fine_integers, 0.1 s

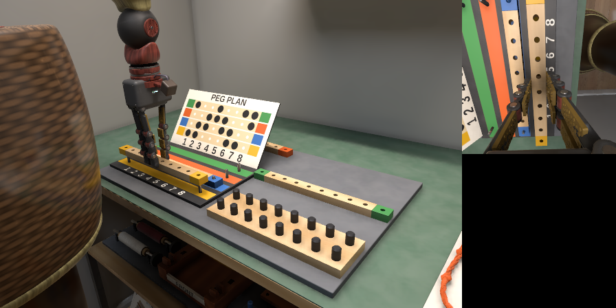R 369 -71 75, -1 0 -100, -96 26 1, 25. Camera -222 -579 386, 81 43 -39, 45 -89 -6
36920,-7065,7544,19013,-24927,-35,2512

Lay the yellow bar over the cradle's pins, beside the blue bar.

37025,-7034,7201,19011,-24925,-35,0
